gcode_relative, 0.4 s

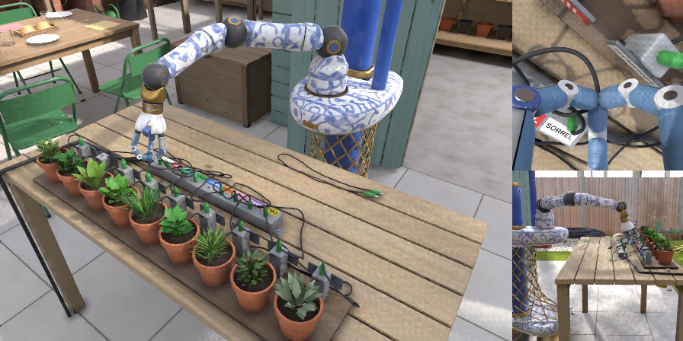R 698 -253 89, 31 0 -95, 20 -98 7, 1, tips 0 -8 134, 8 5 134, -7 4 133. Base. Camera 1261 596 736, -64 -50 -58, -60 80 -1

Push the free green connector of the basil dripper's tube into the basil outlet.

G91 G1 X-6.7 Y-0.1 Z27.1 A0.0 B0.0 C0.0 S0.0
